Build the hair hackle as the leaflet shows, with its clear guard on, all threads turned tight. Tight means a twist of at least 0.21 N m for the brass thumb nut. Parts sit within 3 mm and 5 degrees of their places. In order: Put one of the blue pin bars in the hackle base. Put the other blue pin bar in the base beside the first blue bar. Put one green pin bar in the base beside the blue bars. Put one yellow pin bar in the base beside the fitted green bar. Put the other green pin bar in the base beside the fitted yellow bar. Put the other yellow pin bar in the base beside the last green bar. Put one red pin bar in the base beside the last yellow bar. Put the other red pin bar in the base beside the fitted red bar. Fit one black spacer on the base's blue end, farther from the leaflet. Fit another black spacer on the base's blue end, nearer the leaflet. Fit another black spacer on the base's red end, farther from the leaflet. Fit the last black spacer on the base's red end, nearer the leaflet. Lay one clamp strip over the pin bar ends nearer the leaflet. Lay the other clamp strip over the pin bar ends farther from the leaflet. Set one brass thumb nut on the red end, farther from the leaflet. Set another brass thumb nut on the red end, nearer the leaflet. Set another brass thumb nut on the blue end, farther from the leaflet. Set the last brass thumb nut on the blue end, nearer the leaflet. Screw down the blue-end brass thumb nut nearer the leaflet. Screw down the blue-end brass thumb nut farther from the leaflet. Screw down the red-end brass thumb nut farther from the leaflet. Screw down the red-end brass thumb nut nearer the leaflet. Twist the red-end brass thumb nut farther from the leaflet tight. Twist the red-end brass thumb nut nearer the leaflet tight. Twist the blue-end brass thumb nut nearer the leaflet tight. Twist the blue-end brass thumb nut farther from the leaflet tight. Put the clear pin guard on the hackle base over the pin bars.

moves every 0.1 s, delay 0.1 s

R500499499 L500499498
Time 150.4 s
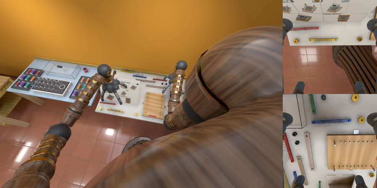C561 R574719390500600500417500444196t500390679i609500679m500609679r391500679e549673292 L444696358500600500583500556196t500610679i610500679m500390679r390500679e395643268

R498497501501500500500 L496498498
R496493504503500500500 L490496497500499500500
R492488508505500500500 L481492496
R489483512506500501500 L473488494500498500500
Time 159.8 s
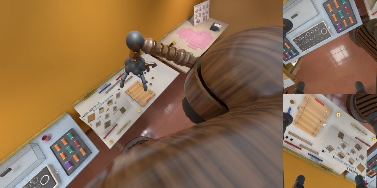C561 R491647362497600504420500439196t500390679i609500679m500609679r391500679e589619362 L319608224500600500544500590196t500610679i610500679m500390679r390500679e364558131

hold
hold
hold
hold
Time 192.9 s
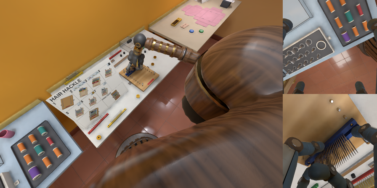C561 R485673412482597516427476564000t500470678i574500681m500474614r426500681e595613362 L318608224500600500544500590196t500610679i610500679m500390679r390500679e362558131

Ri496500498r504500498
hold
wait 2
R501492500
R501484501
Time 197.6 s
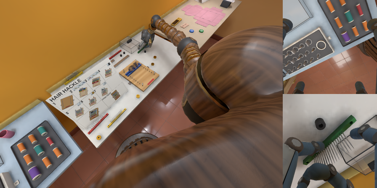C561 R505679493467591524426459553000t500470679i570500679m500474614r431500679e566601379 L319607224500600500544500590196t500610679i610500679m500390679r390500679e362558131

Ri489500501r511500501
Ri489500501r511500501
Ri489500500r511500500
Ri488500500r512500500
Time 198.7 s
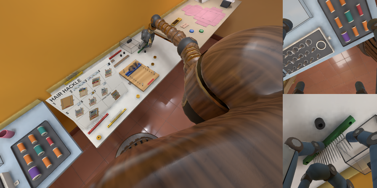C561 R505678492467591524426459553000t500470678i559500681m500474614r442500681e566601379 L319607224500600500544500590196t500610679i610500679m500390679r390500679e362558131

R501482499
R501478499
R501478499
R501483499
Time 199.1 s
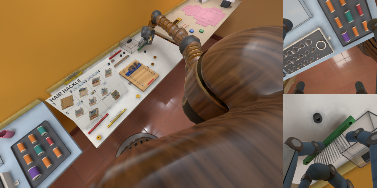C561 R505670492467591524426459553000t500470678i559500681m500474614r442500681e568598379 L319607224500600500544500590196t500610679i610500679m500390679r390500679e362558131

R500489499e499492503
hold
R501497500
hold
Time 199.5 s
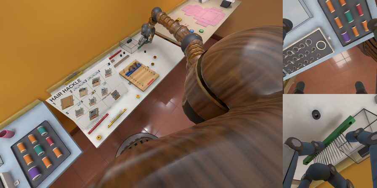C561 R505667492467591524426460553000t500470678i559500681m500474614r442500681e570596380 L319607224500600500544500590196t500610679i610500679m500390679r390500679e362558131

hold
R501492499
R501484498
R501472496
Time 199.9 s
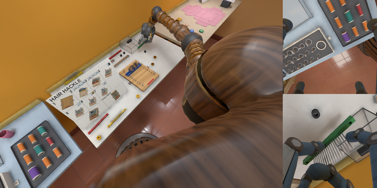C561 R505664492467591524426459553000t500470678i559500681m500474614r442500681e570595380 L319607224500600500544500590196t500610679i610500679m500390679r390500679e362558131

R500465492
R497463479e521490496
R495468466500501501500e531495492
R493480455
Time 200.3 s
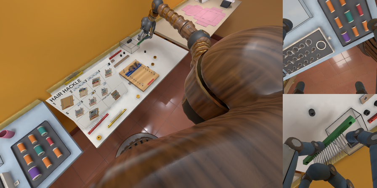C561 R504650486467591525426459554000t500470678i559500681m500474614r442500681e577591379 L319608224500600500544500590196t500610679i610500679m500390679r390500679e363558131

R491492449499501501500
R490499447499501500500
R490501447499501500500e523512484
R490501447498501501500e520511485
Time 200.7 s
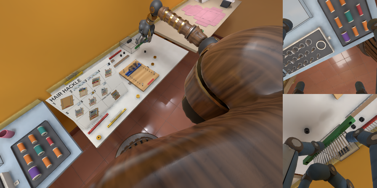C561 R500646464468591526428459555000t500470678i559500681m500474614r442500681e592595371 L319607224500600500544500590196t500610679i610500679m500390679r390500679e362558131

R491500447498501501500e517511486
R491500447499501500500
R490500447499501500500
R490500447498501500500
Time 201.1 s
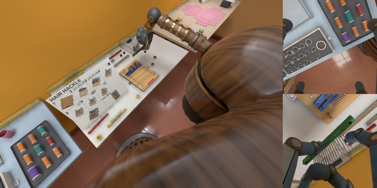C561 R496646441468591527429459557000t500470678i559500681m500474614r442500681e601600364 L318607224500600500544500590196t500610679i610500679m500390679r390500679e362558131

R490501447498501500500e508510489
R491504448499501500500e507510489
R491509450499501500500e504513490
R493522459499501500500e502520488
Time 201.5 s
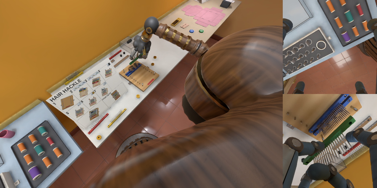C561 R491648418469591527430459559000t500470678i559500681m500474614r442500681e606606358 L318608224500600500544500590196t500610679i610500679m500390679r390500679e362558131

R495535472499501501500e500523486
R497539486
R500535495
R501525499
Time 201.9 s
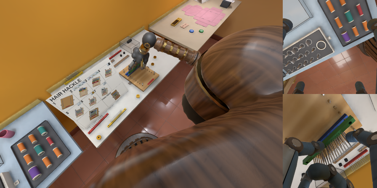C561 R489662408469591527432459560000t500470678i559500681m500474614r442500681e607615352 L318607224500600500544500590196t500610679i610500679m500390679r390500679e362558132

R501515500
R501506499
R501501499
hold
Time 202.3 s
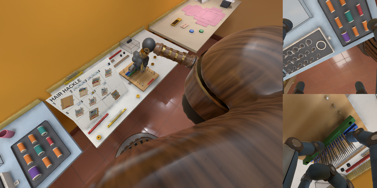C561 R489668408469591527432459560000t500470678i559500681m500474614r442500681e606619349 L318607224500600500544500590196t500610679i610500679m500390679r390500679e362558132

hold
R501501500499500499500
R501503501499500498500
R501506501
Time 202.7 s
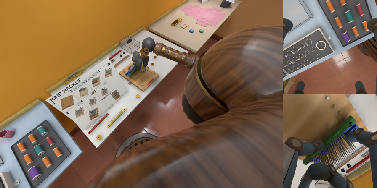C561 R489669408470592526431460561000t500470678i559500681m500474614r442500681e606619350 L318607224500600500544500590196t500610679i610500679m500390679r390500679e362558132

R501507500
R501507499
R501507499
hold
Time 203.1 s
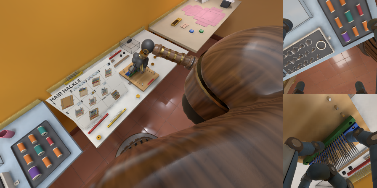C561 R489672408470592526431461561000t500470678i559500681m500474614r442500681e605620350 L318607224500600500544500590196t500610679i610500679m500390679r390500679e362558132

hold
hold
Ri514500500r486500500
Ri515500501r485500501
Ri516500501r484500501
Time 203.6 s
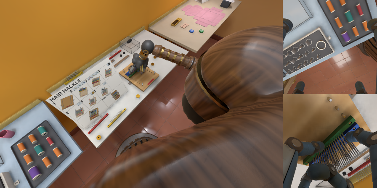C561 R489673408470592526431461561000t500470678i560500681m500474614r441500681e605621349 L318607224500600500544500590196t500610679i610500679m500390679r390500679e362558132

R501500500i508500499r492500499
Ri499500498r500500498
Ri497500498
Ri496500498r503500498
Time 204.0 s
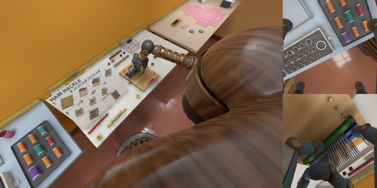C561 R489673408471592526431461561000t500470678i573500680m500474614r427500680e605621349 L318607224500600500544500590196t500610679i610500679m500390679r390500679e362558132

Rr502500499
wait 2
R501493499
R501486498
R498477496e499486511
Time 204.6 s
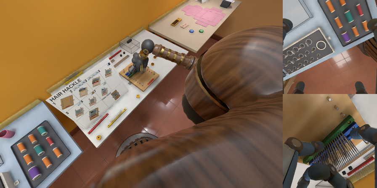C561 R489671408471592526431461561000t500470679i570500679m500474614r430500679e605620350 L318607224500600500544500590196t500610679i610500679m500390679r390500679e362558132

R493471491499500499500e495485515
R486479476498500498500e488492515
R480491462497500497500
R481497455496499496500
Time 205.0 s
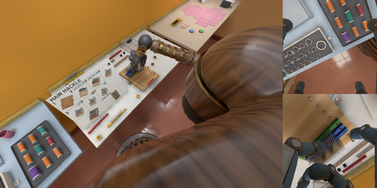C561 R484662400472593524430464562000t500470679i570500679m500474614r430500679e603616354 L318607224500600500544500590196t500610679i610500679m500390679r390500679e362558132

R484499453496499496500
R486500452496500496500
R486500452496500496500e476503512
R487500452496499496500
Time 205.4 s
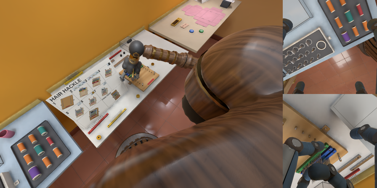C561 R477661379478596519428471563000t500470679i570500679m500474614r430500679e595618359 L318607224500600500544500590196t500610679i610500679m500390679r390500679e362558132

R487499452496499496500
R487499452496500496500e470494518
R487500452496500495500e468475529
R487500452496499495500e465473529
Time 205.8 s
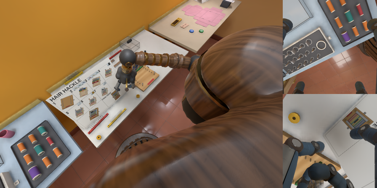C561 R471661358485598514426479564000t500470679i570500679m500474614r430500679e583618365 L318607224500600500544500590196t500610679i610500679m500390679r390500679e362558132

R487499452496499496500e461478525
R487499452495499496500e457480522
R488500451495499496500e452477520
R488500452496500496500e449483515
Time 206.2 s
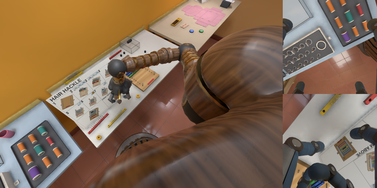C561 R465662336491599508424488564000t500470679i570500679m500474614r430500679e566608376 L319608224500600500544500590196t500610679i610500679m500390679r390500679e362558132

R487500452496500497500e446484511
R487502452495499497500e447492505
R488505455495499496500e451507496
R491512464496500497500e463515491
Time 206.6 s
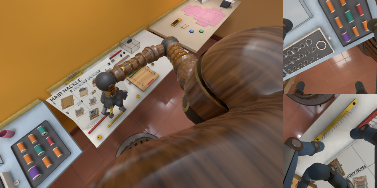C561 R460662314497600503424496564000t500470679i570500679m500474614r430500679e542601381 L319608224500600500544500590196t500610679i610500679m500390679r390500679e363558132

R494517474498500498500
R498516486
R500512495
R501507499
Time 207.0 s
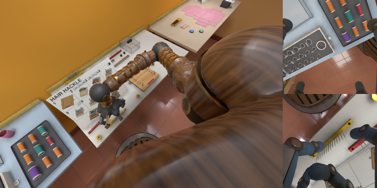C561 R457669305500600501424500564000t500470679i570500679m500474614r430500679e530607378 L319607224500600500544500590196t500610679i610500679m500390679r390500679e363558132

hold
hold
hold
R502504500499500500500
R502509500
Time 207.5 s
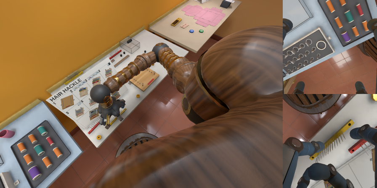C561 R457670305500600501424500564000t500470679i570500679m500474614r430500679e530608378 L319607224500600500544500590196t500610679i610500679m500390679r390500679e363558132

R502514500
R502515500
R502513500
R501508500
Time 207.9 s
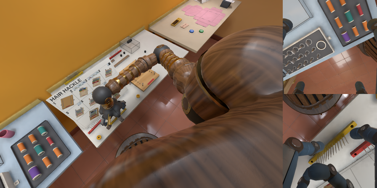C561 R457676305500600500424500564000t500470679i570500679m500474614r430500679e532611377 L319607224500600500544500590196t500610679i610500679m500390679r390500679e363558132

R501504500
hold
hold
hold
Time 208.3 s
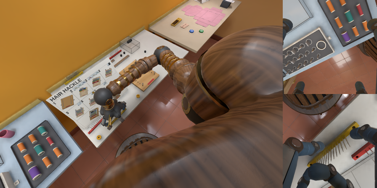C561 R457679305500600500424500564000t500470679i570500679m500474614r430500679e533612376 L319607224500600500544500590196t500610679i610500679m500390679r390500679e363558132

hold
hold
hold
R502499501
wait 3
Ri489500501r512500501
hold
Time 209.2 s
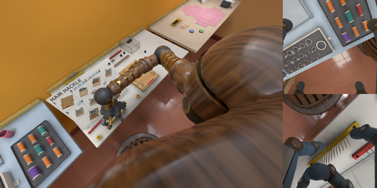C561 R457678305500600500424500564000t500470679i570500679m500474614r430500679e533612376 L319607224500600500544500590196t500610679i610500679m500390679r390500679e363558132

Ri489500500r512500500
Ri489500500r512500500
Ri488500500r513500499
hold
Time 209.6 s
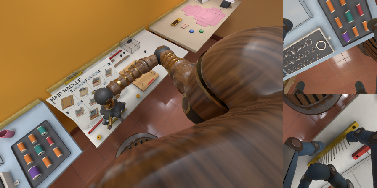C561 R457678305500600500424500564000t500470678i559500680m500474614r442500681e533612376 L319607224500600500544500590196t500610679i610500679m500390679r390500679e363558132

Ri489500499r512500498
R501500499
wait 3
R501497500
R501492500
R501487500
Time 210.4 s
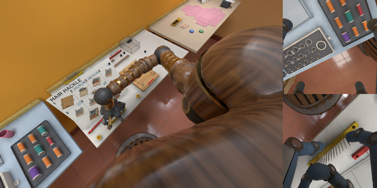C561 R457678305500600500424500564000t500470678i559500681m500474614r442500681e533612376 L319607224500600500544500590196t500610679i610500679m500390679r390500679e363558132

R501483500e495491504
R502480500e494489504
R502479500
R501484499
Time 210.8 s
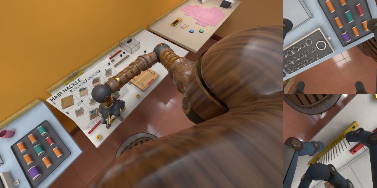C561 R457671305500600500424500565000t500470678i559500681m500474614r442500681e532608378 L319607224500600500544500590196t500610679i610500679m500390679r390500679e363558132

R501490499
R501495500
hold
R501499500
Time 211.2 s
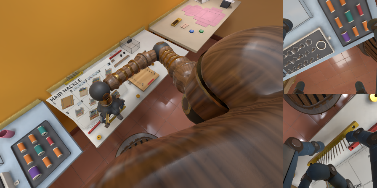C561 R457666305500600500424500564000t500470678i559500681m500474614r442500681e530607378 L319608224500600500544500590196t500610679i610500679m500390679r390500679e363558132

hold
R502499500
R503495504
R506491509
